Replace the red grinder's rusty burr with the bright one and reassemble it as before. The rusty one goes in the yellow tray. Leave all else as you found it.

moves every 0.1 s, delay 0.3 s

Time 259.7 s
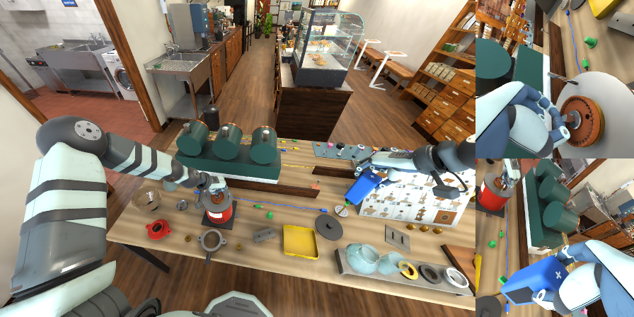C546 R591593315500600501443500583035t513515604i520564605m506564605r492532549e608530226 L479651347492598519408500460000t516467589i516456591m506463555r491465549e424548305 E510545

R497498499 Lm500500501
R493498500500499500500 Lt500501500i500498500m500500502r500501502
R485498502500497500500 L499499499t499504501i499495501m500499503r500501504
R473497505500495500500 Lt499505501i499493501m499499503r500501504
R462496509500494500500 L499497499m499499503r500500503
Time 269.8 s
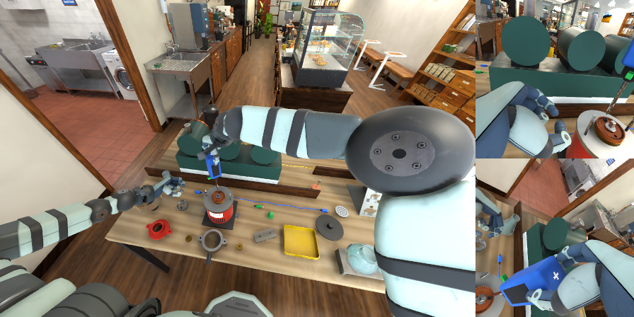C546 R479598347500600502439499579035t520512604i519561605m505559604r492532549e541529276 L445638342587550499499500400003t514472591i515449592m505463562r491466555e376579263 E510545

R502494498500480500500
R502493498500480500500
R502493498500481500500
R502494498499482500500
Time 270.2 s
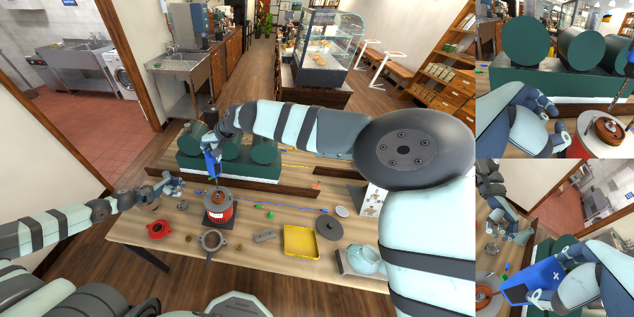C546 R479596347500600502419499559035t520512604i519561605m505558604r492532549e545531278 L445638342587550499499500400003t514472591i515449592m505463562r491466555e376579262 E510545

R502495498499485500500
R501496498500489500500
R501496498500493500500
R501497498
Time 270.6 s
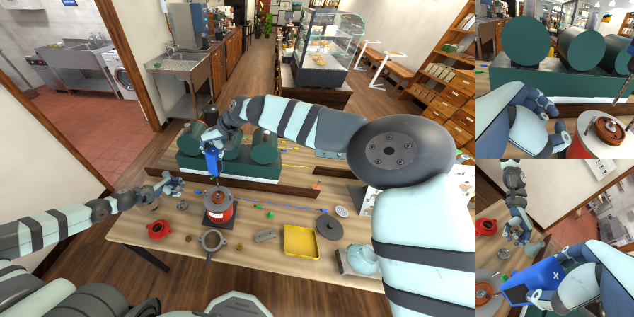C546 R480594347500600501406499535035t520512604i519561605m505558604r492532549e545534281 L445638342587550499499500400003t514472591i515449592m505463562r491466555e376579262 E510545

hold
hold
hold
hold
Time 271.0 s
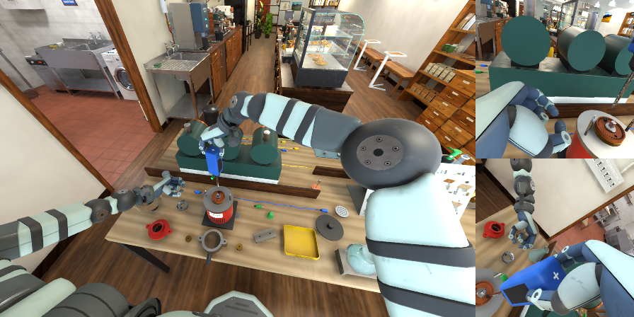C546 R480594347500600501404500527035t520512604i519561605m505558604r492532549e545536282 L445638342587550499499500400003t514472591i515449592m505463562r491466555e376579262 E510545

R501504499
R500509499
R499512499501500500500
R500510499
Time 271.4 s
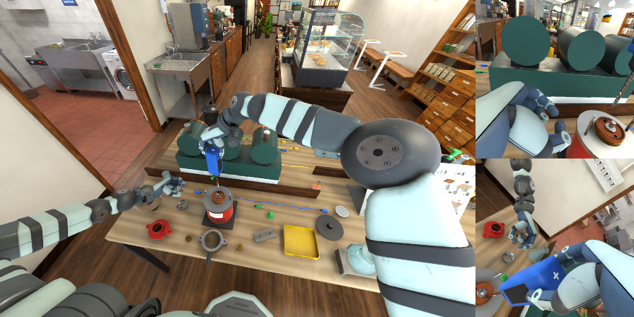C546 R480594347500600501404500527035t520512604i519561605m505558604r492532549e545536282 L445638342587550499499500400003t514472591i515449592m505463562r491466555e376579262 E510545

R500506499
R501501498
hold
hold
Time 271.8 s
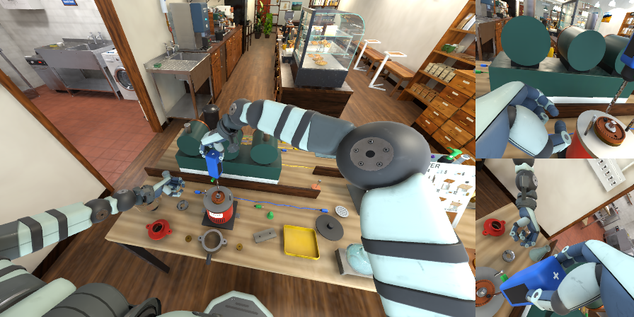C546 R479599348500600501404499528035t520512604i519561605m505558604r492532549e545538283 L445638342587550499499500400003t514472591i515449592m505463562r491466555e376579262 E510545

hold
R501499499499500500500
R500500500498500499500
R500501500497500499500
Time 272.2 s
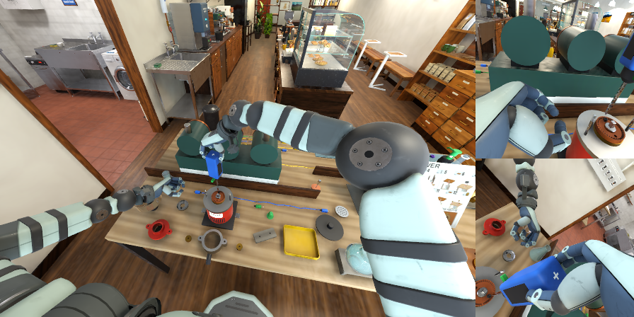C546 R479599348500600501404499528035t520512604i519561605m505558604r492532549e545538283 L445638342587550499499500400003t514472591i515449592m505463562r491466555e376579262 E510545

R500501500497500499500
hold
hold
hold
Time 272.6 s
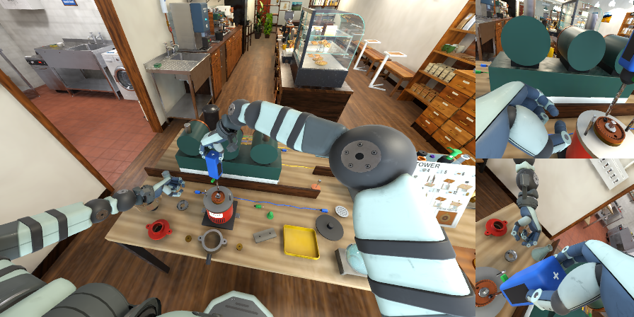C546 R479600348501600498404501527035t520512604i519561605m505558604r492532549e543540284 L445638342587550499499500400003t514472591i515449592m505463562r491466555e376579262 E510545

hold
hold
R501499499
R502502499
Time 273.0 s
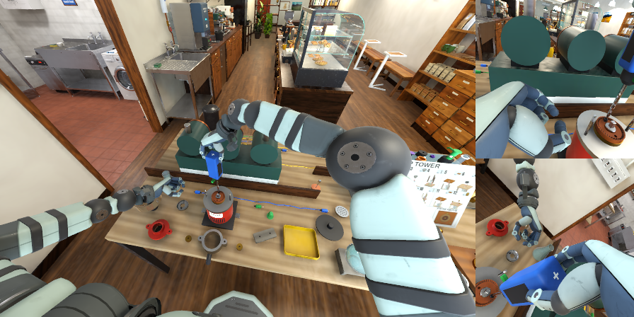C546 R479600349501600497404502527035t520512604i519561605m505558604r492532549e543541285 L445638342587550499499500400003t514472591i515449592m505463562r491466555e376579262 E510545

R502505499
R502507498
R501506498
R501506498
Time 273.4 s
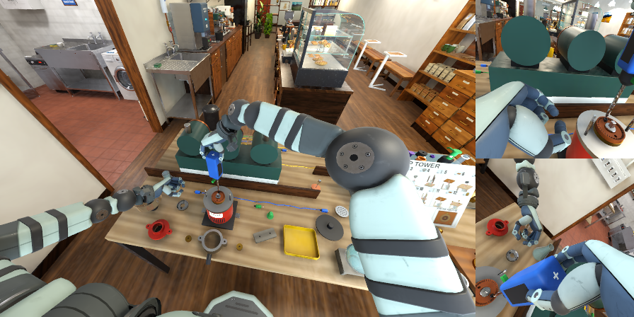C546 R479601349501600497404502527035t520512604i519561605m505558604r492532549e543541285 L445638342587550499499500400003t514472591i515449592m505463562r491466555e376579262 E510545

R501506498
hold
hold
hold
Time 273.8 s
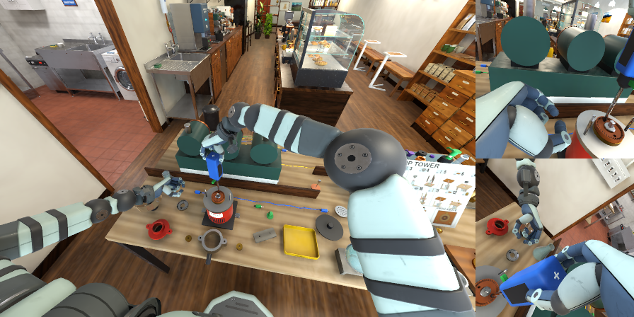C546 R479603349501600498404501527035t520512604i519561605m505558604r492532549e542542286 L445638342587550499499500400003t514472591i515449592m505463562r491466555e376579263 E510545

hold
hold
R501504498
hold
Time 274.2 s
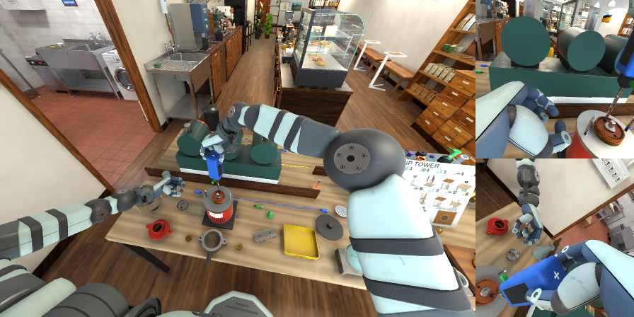C546 R479603349501600498404502528035t520512604i519561605m505558603r492532549e542542286 L445638342587550499499500400003t514472591i515449592m505463562r491466555e376578263 E510545

R502505498
R502505498
hold
hold
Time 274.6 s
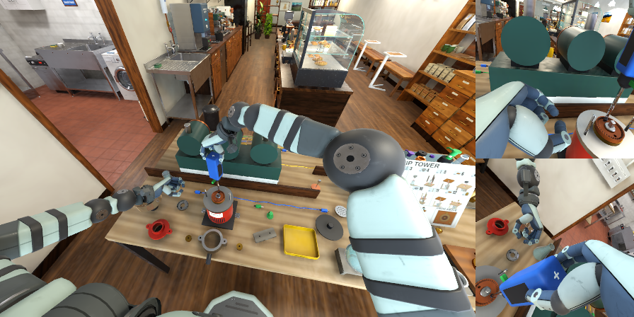C546 R479602349501600498404502527035t520512604i519561605m505558603r492532549e542542286 L445638342587550499499500400003t514472591i515449592m505463562r491466555e376578263 E510545

hold
hold
hold
hold
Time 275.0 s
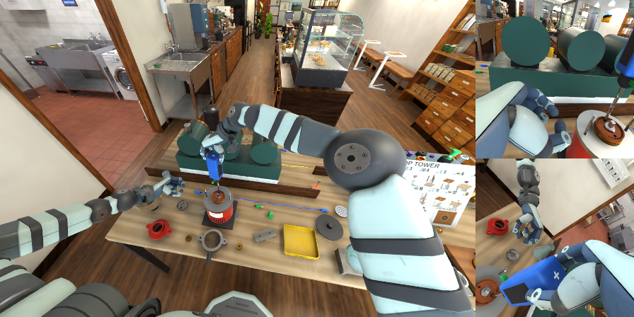C546 R479602349501600498404502527035t520512604i519561605m505558603r492532549e542542286 L445638342587550499499500400003t514472591i515449592m505463562r491466555e376578263 E510545

hold
R501502498
R501498498
R501494498
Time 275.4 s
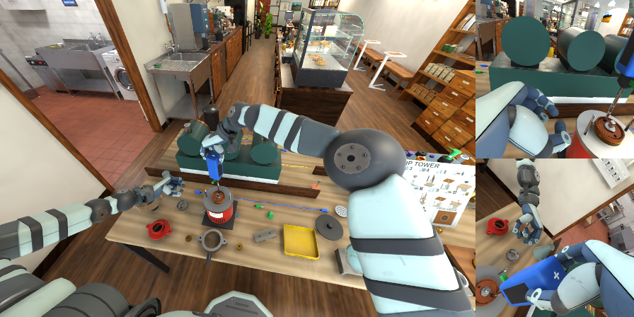C546 R479602349501600498404502527035t520512604i519561605m505558603r492532549e542542286 L445638342587550499499500400003t514472591i515449592m505463562r491466555e376578263 E510545

R501490498
R501483497
R501480496
R501482496
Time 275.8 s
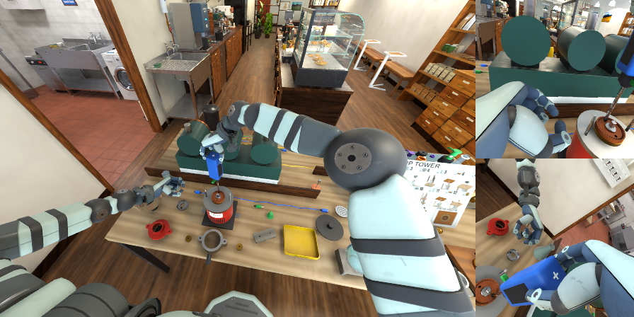C546 R479601349501600497404502527035t520512604i519561605m505558604r492532549e542541285 L445638342587550499499500400003t514472591i515449592m505463562r491466555e376578262 E510545

R501487497
R501493498500500499500
hold
hold
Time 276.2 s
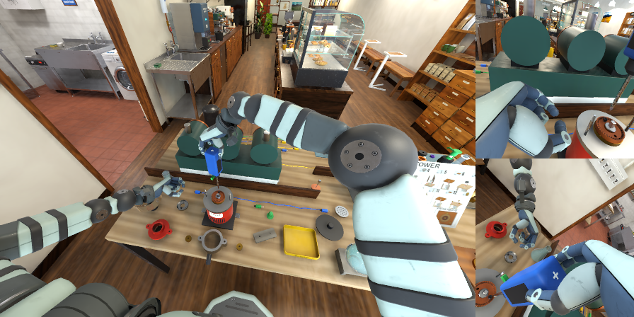C546 R479595348501600497404502527035t520512604i519561605m505558604r492532549e542539284 L445638342587550499499500400003t514472591i515449592m505463562r491466555e376579262 E510545

R501498498
R501498498
hold
hold
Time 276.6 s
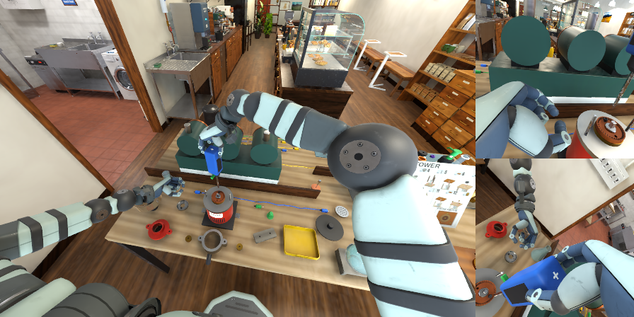C546 R479594348502600497404503527035t520512604i519561605m505558604r492532549e542538283 L445638342587550499499500400003t514472591i515449592m505463562r491466555e376579262 E510545

R503494497
R508489496
R521486493501503500500
R535488489501506500500
R549491485500508500500
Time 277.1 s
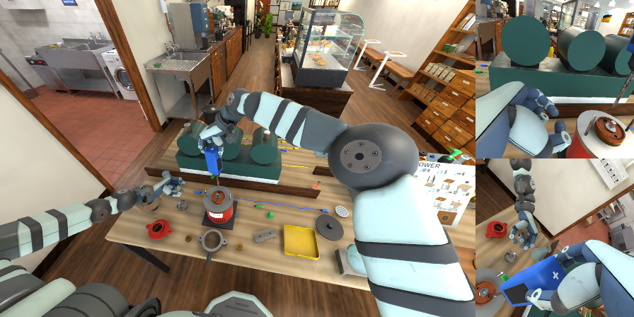C546 R480593348502600497404503527035t520512604i519561605m505558604r492532549e542538283 L445638342587550499499500400003t514472591i515449592m505463562r491466555e376579262 E510545

R555495483500509501500
R557498483500510500500 L502498498501501501500
R556500483500510500500 L503498499502503503500
R556500483501510500500 L505497499504506505500
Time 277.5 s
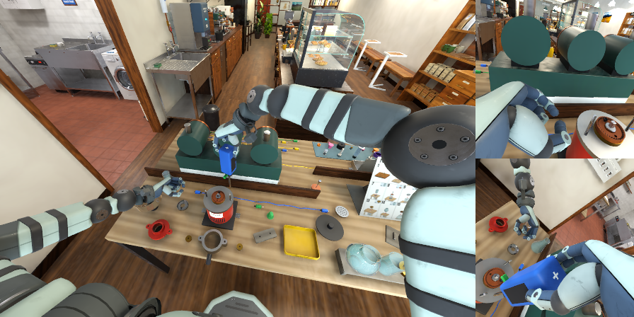C546 R495589344502600498407502536035t520512604i519561605m505558604r492532549e553530278 L446638342587550499499500400003t514472591i515449592m505463562r491466555e376579262 E510545

R557500483501510500500e540493475 L508496500507509507500
R557500483500510500500 L511496500509512509500
R557500483500510500500 L513496501509513510500
R557500483500510499500 L514496501510513511500
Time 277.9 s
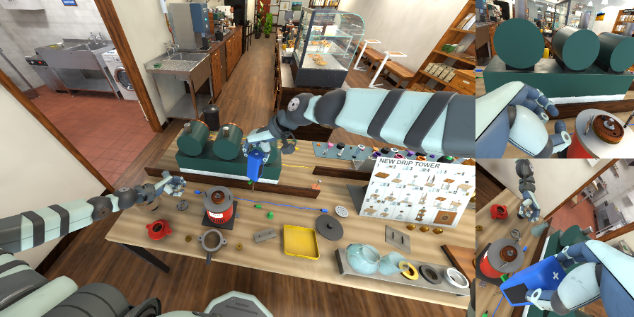C546 R517590337501600499413501549035t520512604i519561605m505558604r492532549e570522267 L447638342584554496493504400003t514472591i515449592m505463562r491466555e377576265 E510545

R556500483500510499500 L514496501510514511500
R556499483500510500500 L513496501510514511500
R557500483501510500500 L513496501510514510500
R557500483501509500500 L514496501510513510500
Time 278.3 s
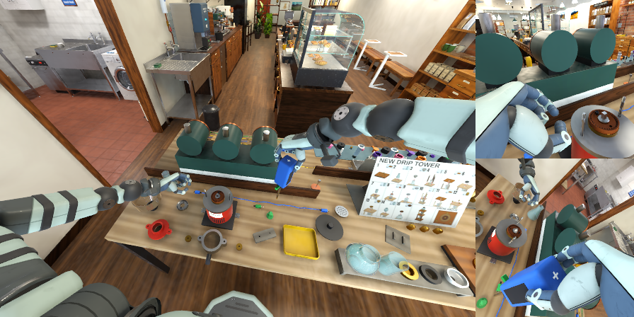C546 R540591330501600499421501561035t520512604i519561605m505558604r492532549e585521255 L451637343574567490473515405003t514472591i515449592m505463562r491466555e380569273 E510545

R556500483500509500500 L514497501510513511500
R556500483500510500500 L513497500510514511500
R555500483500510500500e519510474 L512497500510514511500
R550499484500509499500 L512498500510514510500
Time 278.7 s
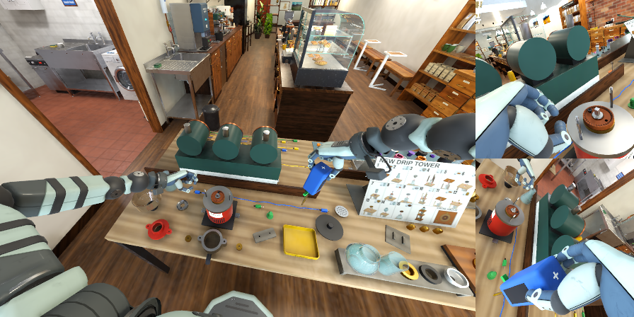C546 R563592323500600500430500571035t520512604i519561605m505558604r492532549e596522242 L457636344561578487453523415003t514472591i515449592m505463562r491466555e385563280 E510545

R544499486500508499500 L512498501510513510500
R531499491501506499500e512511488 L513499501510513511500
R519499494500503500500e514515494 L515499501510514511500
R508498497500501500500e509510499 L516501501509514511500
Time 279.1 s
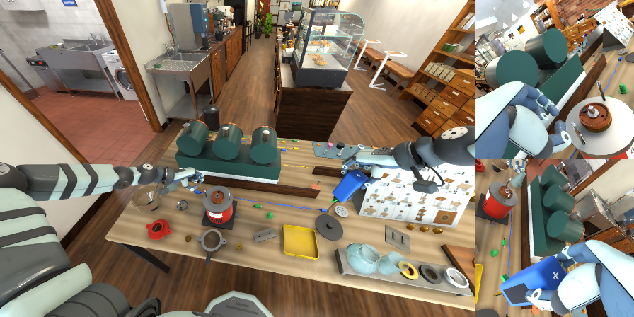C546 R584592317500600500440500580035t520512604i519561605m505558604r492532549e603526230 L461636344545588489433525430003t514472591i515449592m505463562r491466555e391557287 E510545

R502498498 L515502501509513510500
L514503501510513510500
L512504500510514511500
L512505500510514511500
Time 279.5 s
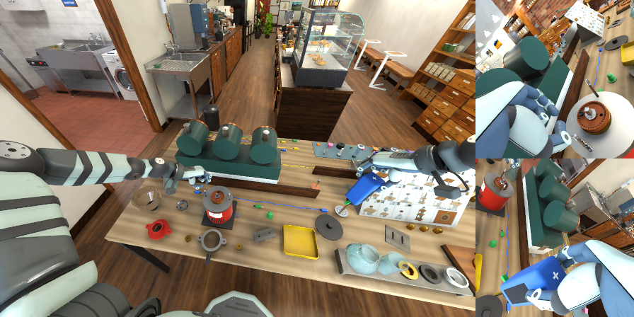C546 R592593315500600500444500583035t520512604i519561605m505558604r492532549e608530226 L467637345529595494417522448003t514472591i515449592m505463562r491466555e399551292 E510545

L513506500510514511500
L514508500510513510500
L514509500510513510500
L512510500509512509500
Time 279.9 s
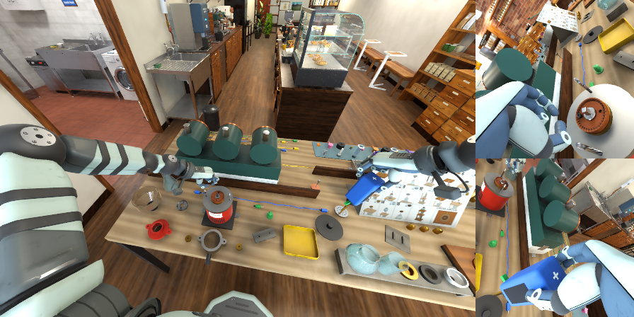C546 R592593315500600500444500583035t520512604i519561605m505558604r492532549e608530225 L472639346514599504406515468003t514472591i515449592m505463562r491466555e409547298 E510545

L510508500508511508500
L506506499506508506500
L503503499503505504500
hold
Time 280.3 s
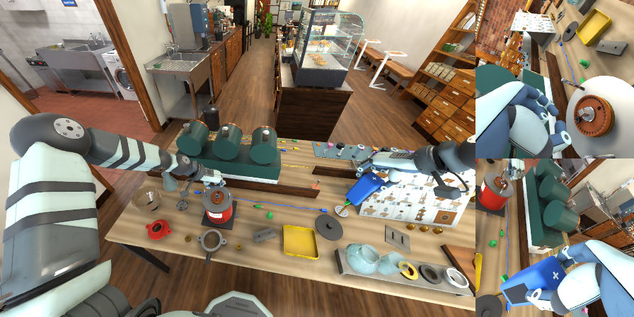C546 R592593315500600500444500583035t520512604i519561605m505558604r492532549e608530225 L477643347502599516401504487003t514472591i515449592m505463562r491466555e419544302 E510545

hold
hold
hold
hold
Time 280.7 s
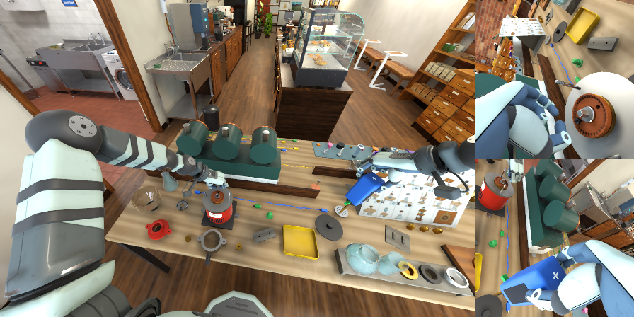C546 R591593315500600500444500583035t520512604i519561605m505558604r492532549e608530225 L479644347499598520400500494003t514472591i515449592m505463562r491466555e424544303 E510545

L500500498501500500500
hold
L499499499
hold
hold
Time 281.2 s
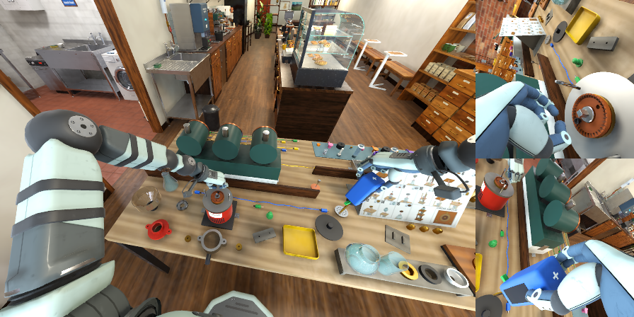C546 R592593315500600500444500583035t520512604i519561605m505558604r492532549e608530225 L479645347499598521400500494003t514472591i515449592m505463562r491466555e424544303 E510545

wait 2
R498498499 L499500499
R497498499 L498501500
hold
L498500499
hold
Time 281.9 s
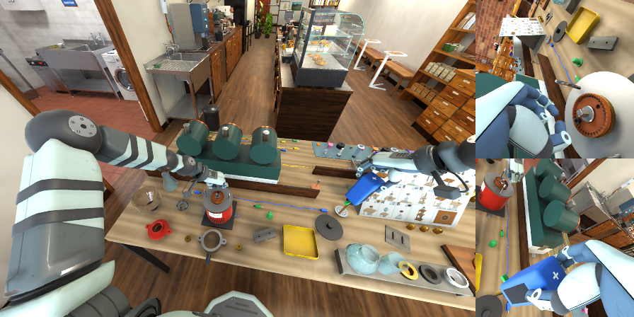C546 R591593315500600500444500583035t520512604i519561605m505558604r492532549e608530225 L479645347499598521400500494003t514472591i515449592m505463562r491466555e424544303 E510545

hold
L500503498
L500508498
L500512498
L500512498
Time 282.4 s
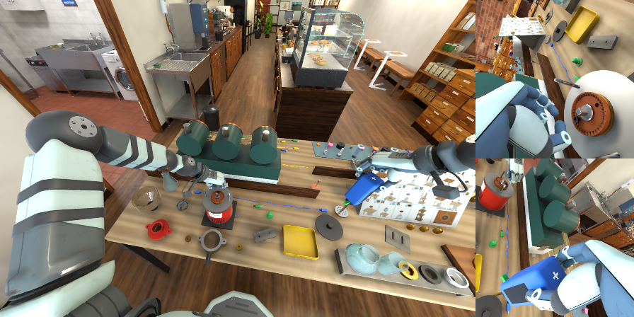C546 R591593315500600500444500583035t520512604i519561605m505558604r492532549e608530225 L479645347499598521400500494003t514472591i515449592m505463562r491466555e424544303 E510545

L500509498
L500506498
L500504498
L499503499
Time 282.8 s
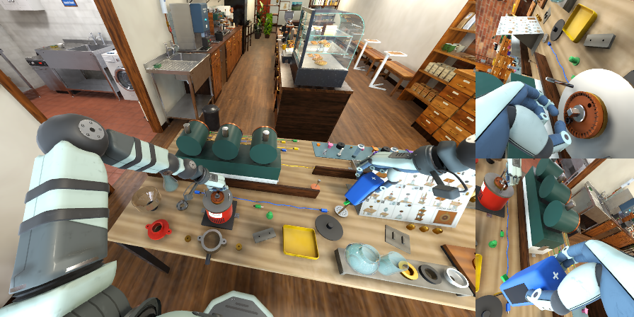C546 R591593315500600500444500583035t520512604i519561605m505558604r492532549e608530225 L479649347498598521400500494003t514472591i515449592m505463562r491466555e425547305 E510545

L499502499
hold
hold
hold
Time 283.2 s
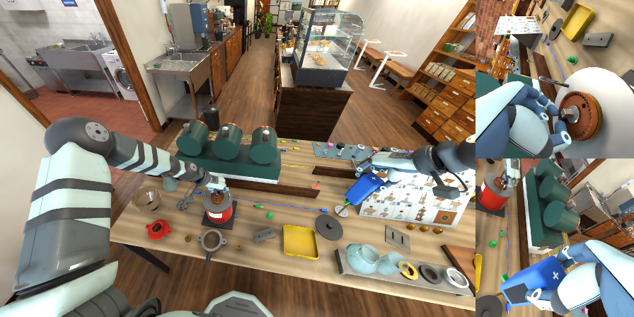C546 R591593315500600500444500583035t520512604i519561605m505558604r492532549e608530226 L479651347499598521400500494003t514472591i515449592m505463562r491466555e425549306 E510545

hold
L499500499t500496500i500504500
Lt501495500i501506500
hold
Lt501501499i501506499m500500501
Lt500499498i500502498m501500500r500500499
